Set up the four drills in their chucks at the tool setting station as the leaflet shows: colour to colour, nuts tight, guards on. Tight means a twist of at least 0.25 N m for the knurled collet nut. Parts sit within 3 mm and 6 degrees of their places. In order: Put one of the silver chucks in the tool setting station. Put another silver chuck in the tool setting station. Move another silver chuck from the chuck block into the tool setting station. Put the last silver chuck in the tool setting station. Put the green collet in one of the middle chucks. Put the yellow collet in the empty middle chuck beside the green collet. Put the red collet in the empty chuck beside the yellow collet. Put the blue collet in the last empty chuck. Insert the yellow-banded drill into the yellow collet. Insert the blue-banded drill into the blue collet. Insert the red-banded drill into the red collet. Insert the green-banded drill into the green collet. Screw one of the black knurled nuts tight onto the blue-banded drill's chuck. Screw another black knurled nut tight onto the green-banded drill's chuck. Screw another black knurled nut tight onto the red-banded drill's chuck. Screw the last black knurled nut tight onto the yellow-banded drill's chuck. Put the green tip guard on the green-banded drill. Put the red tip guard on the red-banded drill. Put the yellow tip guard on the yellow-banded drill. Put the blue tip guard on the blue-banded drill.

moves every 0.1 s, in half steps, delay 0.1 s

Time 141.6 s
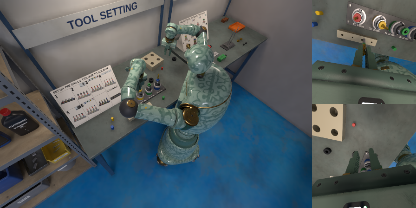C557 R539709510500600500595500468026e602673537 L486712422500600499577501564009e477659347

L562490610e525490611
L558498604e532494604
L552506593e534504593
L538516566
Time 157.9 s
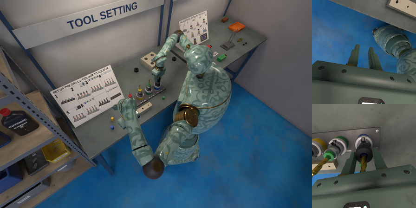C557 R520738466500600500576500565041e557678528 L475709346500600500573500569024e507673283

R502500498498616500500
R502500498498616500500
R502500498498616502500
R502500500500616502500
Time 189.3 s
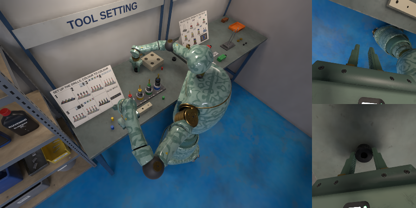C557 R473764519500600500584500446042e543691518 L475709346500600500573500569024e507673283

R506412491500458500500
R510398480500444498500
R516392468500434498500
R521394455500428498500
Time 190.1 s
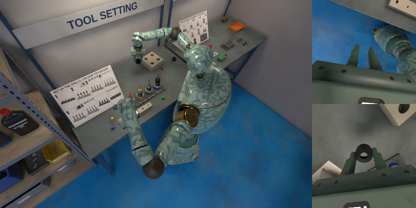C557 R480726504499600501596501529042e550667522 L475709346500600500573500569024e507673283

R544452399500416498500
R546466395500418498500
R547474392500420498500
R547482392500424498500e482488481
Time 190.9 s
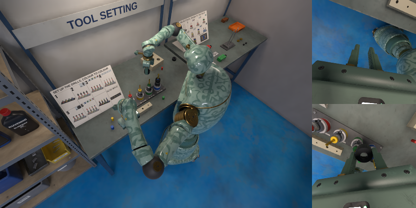C557 R499713460499600501511499599042e546656514 L475709346500600500573500569024e507673283

R515520466498478500500
R507516486
hold
hold
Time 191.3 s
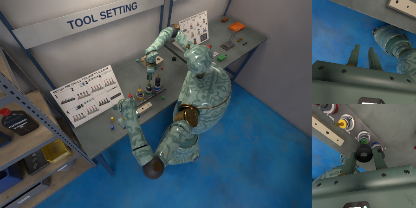C557 R503716452499600500492500600042e543657512 L475709346500600500573500569024e507673283

hold
R500512500
R500528500
R500540500
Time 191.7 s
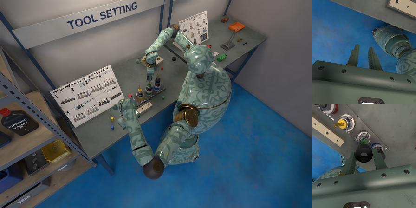C557 R503718452500600500493500600042e542658512 L475709346500600500573500569024e507673283

R500544500
R502546500
R502544500
R502538500
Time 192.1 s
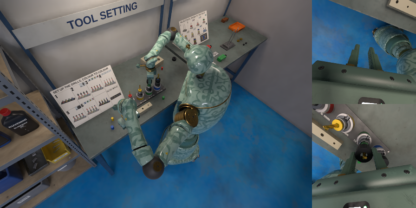C557 R503729452500600500493500600042e541664512 L475709346500600500573500569024e507673283

R500530500
R500516500
hold
R502498500
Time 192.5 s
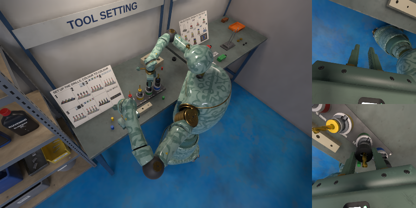C557 R503734452500600500493500600042e539667513 L475709346500600500573500569024e507673283

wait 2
R500502502
R502506502502500498500
R502506502
R500504500
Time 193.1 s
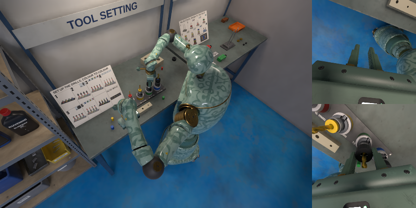C557 R503735452500600500493500600042e539668513 L475709346500600500573500569024e507673283

R500502500
R502502500
R502504500
hold
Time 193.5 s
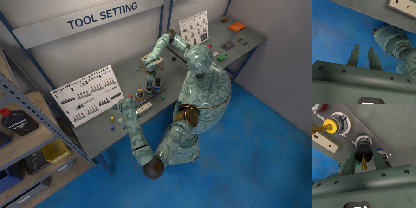C557 R503736452501600500493500600042e539668512 L475709346500600500573500569024e507673283

R500502500
R502502500
R502504500
hold
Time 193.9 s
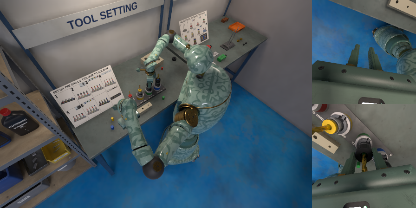C557 R503737452501600500493500600042e539669512 L475709346500600500573500569024e507673283

R500502500
R502502500
R502504500
R502506500
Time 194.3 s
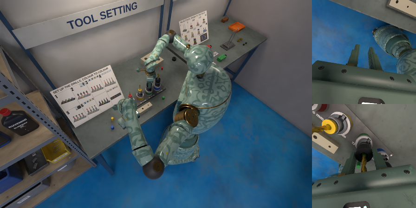C557 R503737452500600500493500600042e539669513 L476709346500600500573500569024e507673283

hold
R500498500
hold
hold
hold
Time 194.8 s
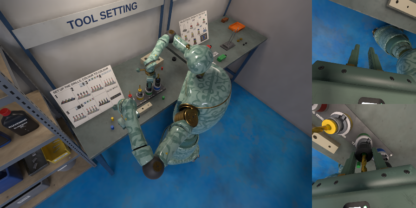C557 R503737452501600500493500600042e539669512 L475709346500600500573500569024e507673283

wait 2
R502498500500548502500
R502500500500598502500
R502500500500614500500
R502500500500614500500
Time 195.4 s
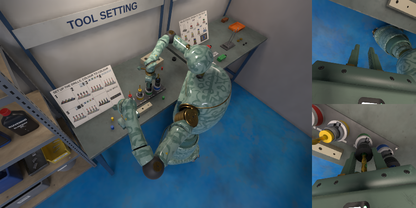C557 R503737452500600500529500596042e539671513 L475709346500600500573500569024e507673283

R502500500498616500500
R502500500498616500500
R502498500500616500500e501530506
R502498500500616500500
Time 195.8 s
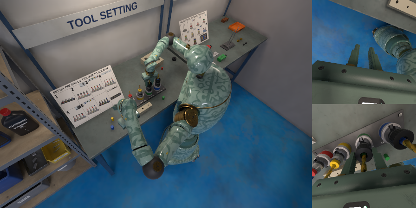C557 R503737452500600499592501539042e539676514 L475709346500600500573500569024e507673283

R502498500498614500500
R502498500498614500500
R502498498498616500500
R502498498500616500500
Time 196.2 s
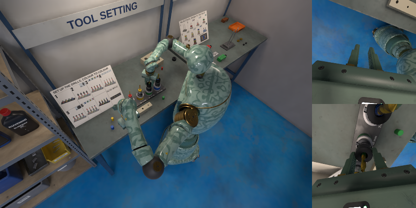C557 R503737452499600500589500453042e539682514 L475709346500600500573500569024e507673283

R504498497498614500500
R504498499498614502500e502538500
R502498500500616502500
R502500500500616500500
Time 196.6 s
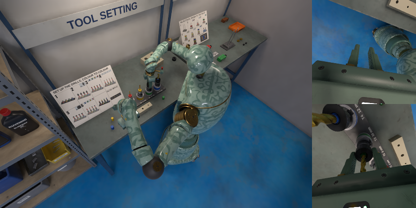C557 R503737452498600500520500402042e539689514 L475709346500600500573500569024e507673283

R502500500498616500500
R502500500498616500500
R502500500498614500500
R502500500498614500500e499508496
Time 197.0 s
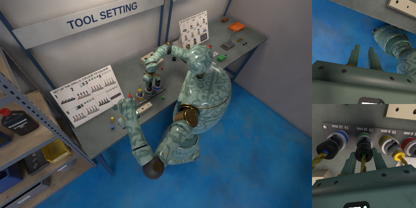C557 R503737452499600501437500423042e539696513 L475709346500600500573500569024e507673283

R502500500500616500500e498494498
R502500500500612500500e500496500
R502500500500588502500e500498500
R502500500500560500515
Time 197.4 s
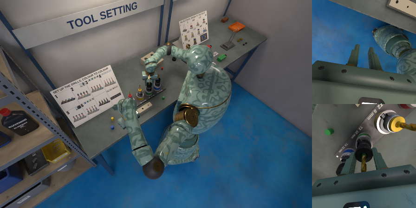C557 R503738452500600501400500498042e539697512 L475709346500600500573500569024e507673283

R502500500500532500511
hold
hold
hold
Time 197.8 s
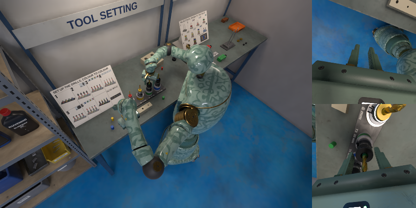C557 R503738452500600501404499527053e539697512 L475709346500600500573500569024e507673283

hold
R500498500500450500500
R500498500500400500500
R500498500500386500500
R500500500500386500500
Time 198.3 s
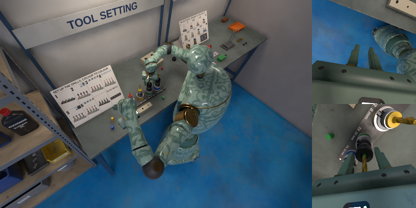C557 R503738452499600501401500490053e539694513 L475709346500600500573500569024e507673283

R500500500500384500500
R500498500500384500500
R500498500500384500500
R502498500500384500500
